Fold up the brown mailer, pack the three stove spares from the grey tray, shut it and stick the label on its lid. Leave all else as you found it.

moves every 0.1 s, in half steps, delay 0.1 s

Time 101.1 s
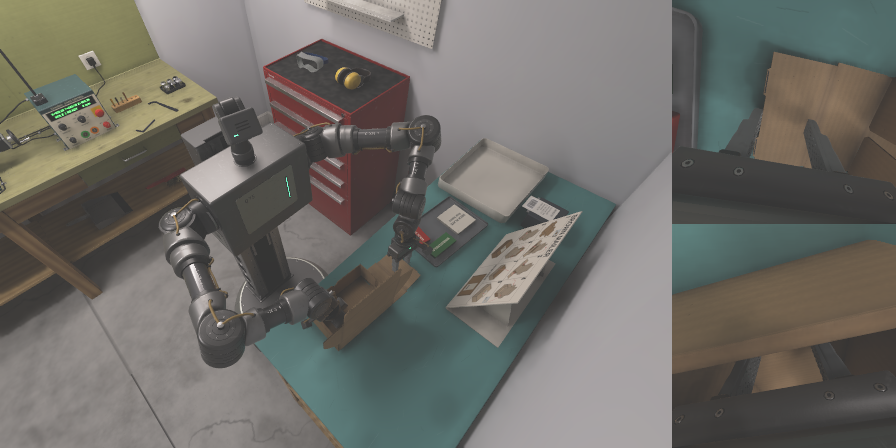C551 R496774363526594522435500576060e430689314 L548769409501599487424493435052e562672470

L489482486
L486482485
L486482483
L483484481
L481484480
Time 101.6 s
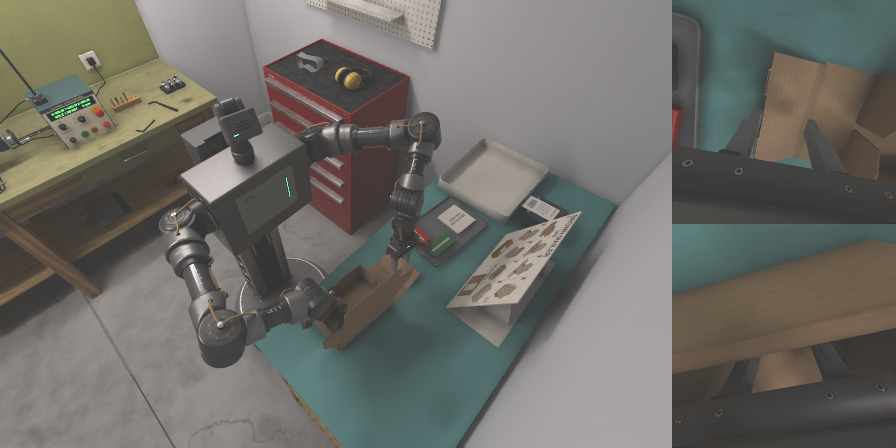C551 R496774363526594522435500576060e430689314 L547765408502599487424493435052e561670469

L479484478
L478486476
L491488488494502510500
L514490509486502518500
L537504527477504526500
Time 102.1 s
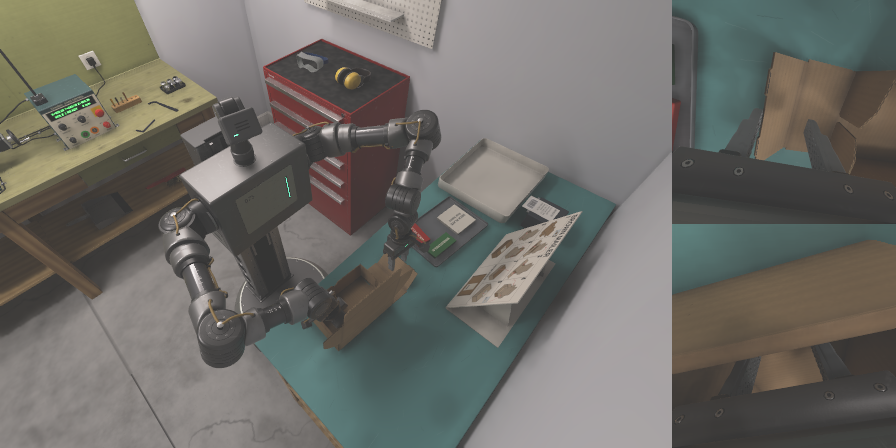C551 R496774363526594522435500576060e430689314 L544760406499599486424490436050e561668472

L545528535476504528500e526550615
L534550525476504528500e519560592
L514558507478504528500
L501544496482502520500
L499524496490500510500
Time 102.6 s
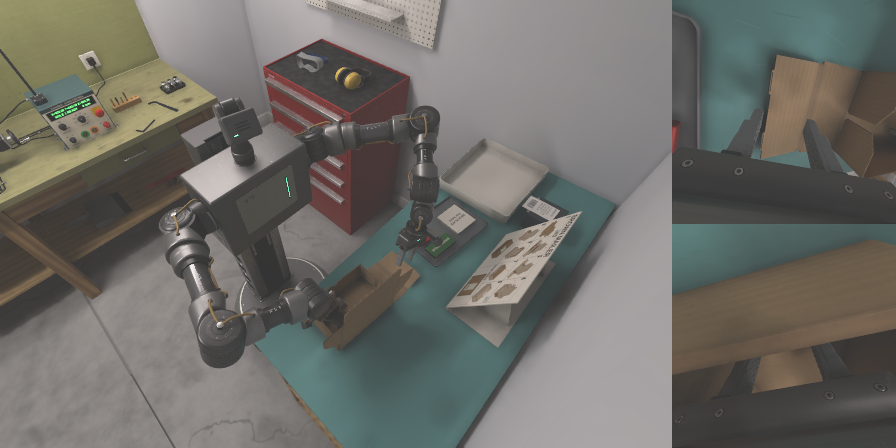C551 R496774363526594522435500576060e430689314 L550767411479593469427464442050e566679490

hold
hold
hold
L493508489
L486512483
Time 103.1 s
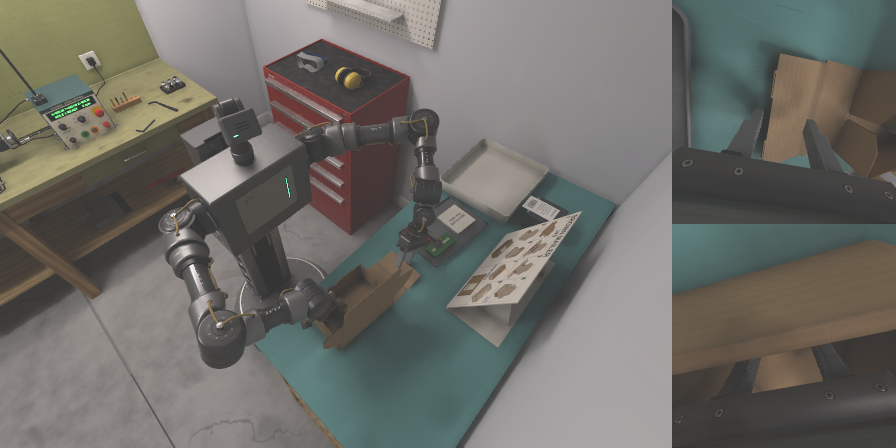C551 R496774363526594522435500576060e430689314 L550770411475590465429458444050e566682492

L484506483
L489496486500500502496
L491482488500500500500
L492476490503500497488
L489476488507500494500
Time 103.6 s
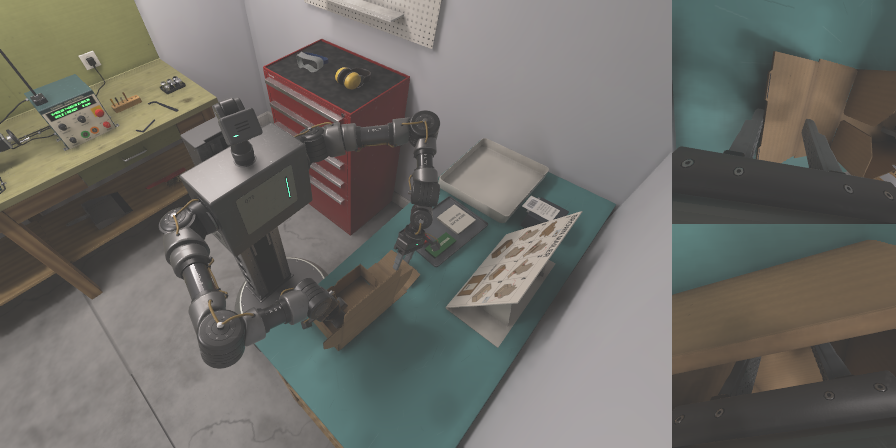C551 R496774363526594522435500576060e430689314 L547769409475590465429458443046e566682490

L486480485508498492491
L486486483508498492500
L483490481508500490490
L481494480508500490500
L481498480508500492492
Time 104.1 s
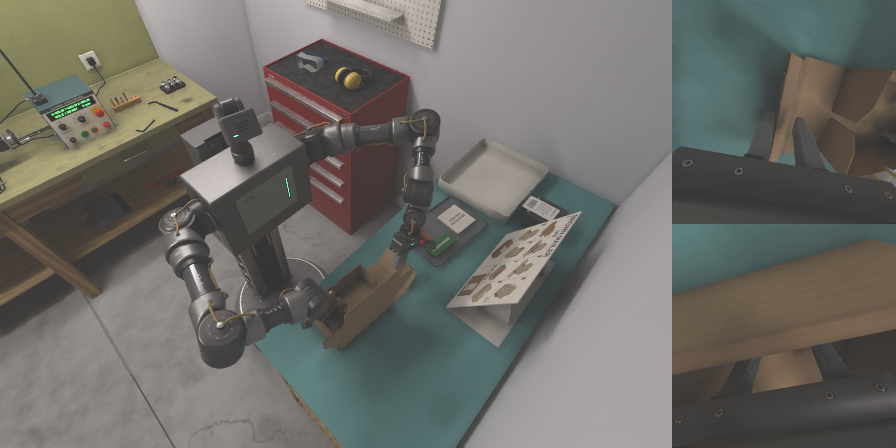C551 R496774363526594522435500576060e430689314 L544764405483594471427468440020e565676481

L493502489507500494500
L506506501
hold
hold
hold
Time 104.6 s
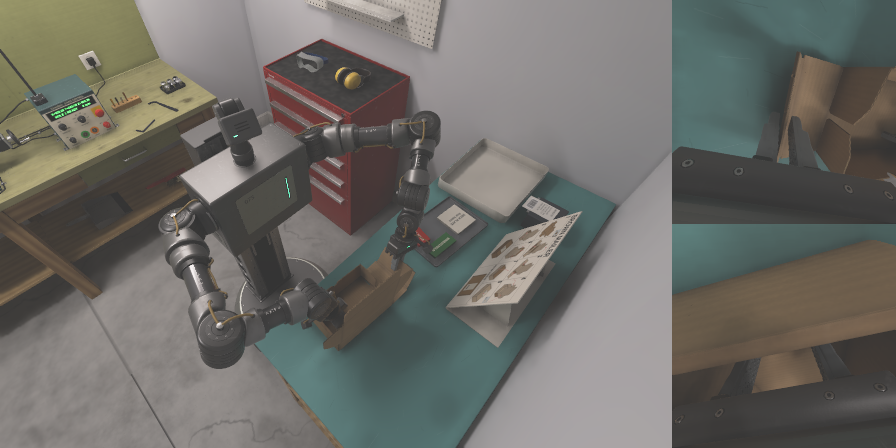C551 R496774363526594522435500576060e430689314 L543764404486596474426473439013e564675478

L502502498500500500487
hold
hold
hold
L507492503503500497500
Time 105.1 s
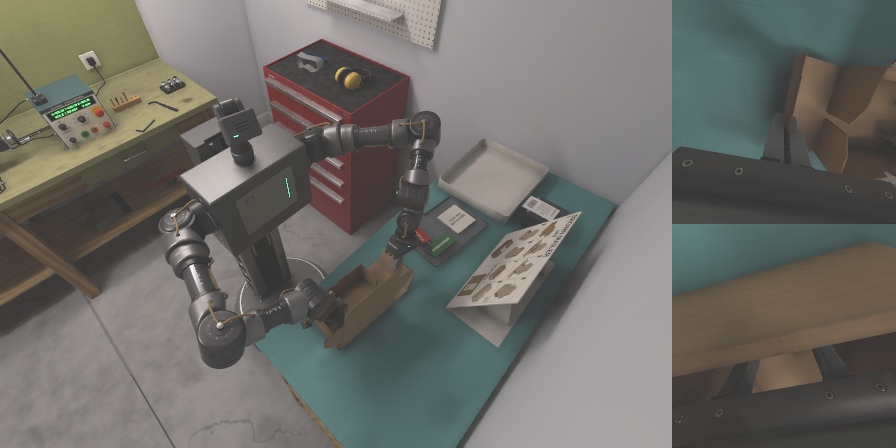C551 R496774363527594522435500576060e430689314 L542764404485595473426472439003e564675478

L504476501507500494500
L502458498508500490500
L494446493511500487500e480442468
L486438485513500485500e473432453
L477438479513500485500e466434442
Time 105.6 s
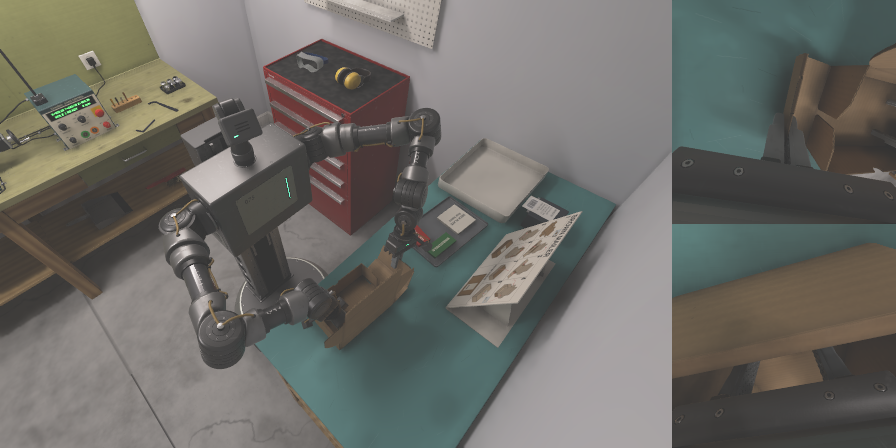C551 R497773363527594523436500576060e430689314 L540756402490597477426477437003e561666472

L469446470513500485500e460438431
L463454463515498484500
L461464462514498482500
L461476462513500485500
L469484470506500490520
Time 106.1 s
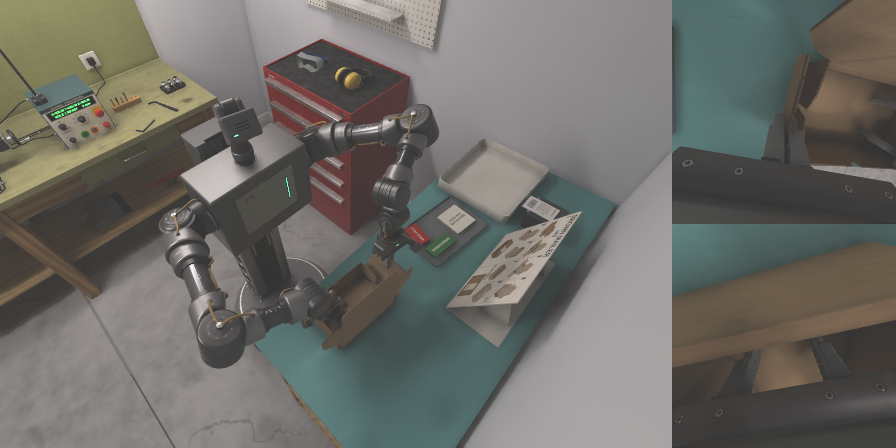C551 R497773363527594523435500576060e430689314 L532746395501599487425492435002e553656458

L482488482498500498500
L500484492488502503538
L519482502480502504500
L537482510475504506525
L551482519472504510500
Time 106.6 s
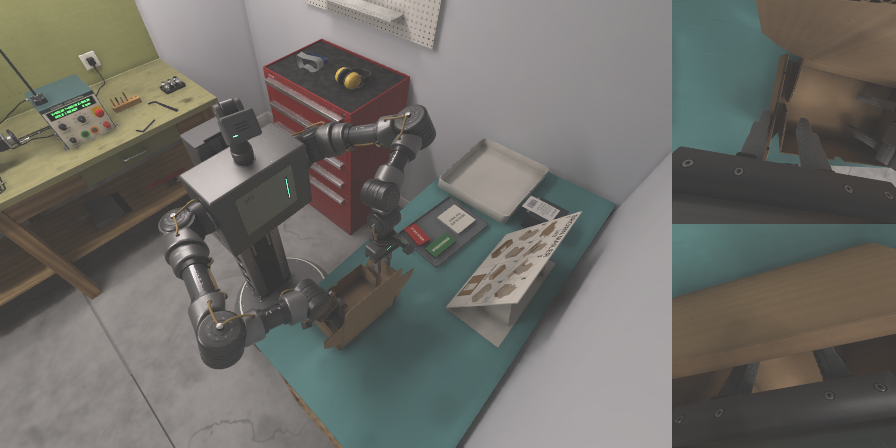C551 R496774363527594522436500577060e430689314 L529742392504599484424492435039e551653456

L561484527468506513500
L571490533464508514500
L567496534466508512500e533556638
L560502530471508509500e520550614
L541506519481506506500
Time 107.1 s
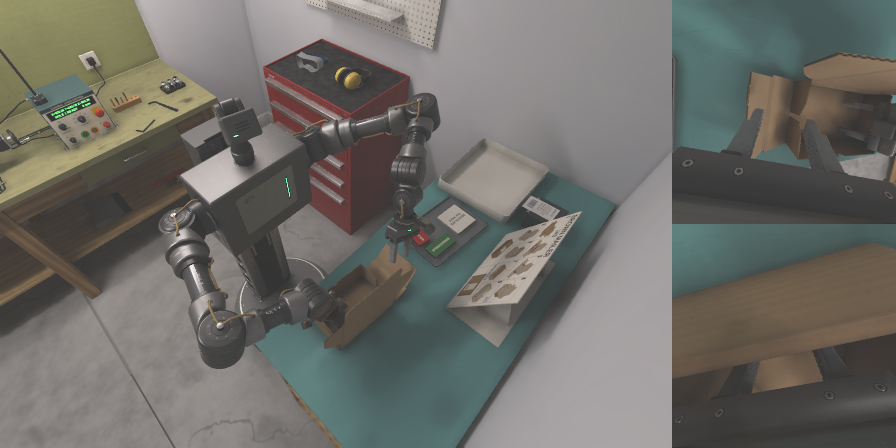C551 R496774363526594522436500577060e430689314 L543739399493590458423468445050e562663487

hold
L506502501
hold
L502502498
hold
